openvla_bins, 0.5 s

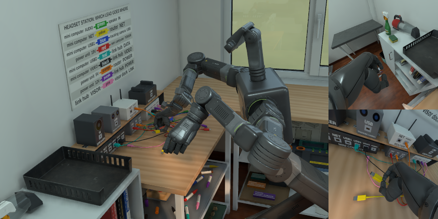R -19 114 1912, -10 97 23, -70 -23 67, 0, tips 18 40 106, 19 53 108, 7 45 63, -10 43 56, -22 42 51. L 22 142 1334, -29 77 57, 56 -34 75, 7, tips 17 -31 107, 18 -62 108, 6 -43 74, -10 -40 66, -22 -39 60. Base. Camera 907, -6 -92 -38

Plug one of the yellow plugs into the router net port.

116 105 143 126 189 161 0 128 128 128 128 128 128 128 128 128 128 128 128 128 128 128 128 128 128 128 128 128 17 128 128 128 128 128 128 128 128 128 128 128 128 128 128 128 128 128 128
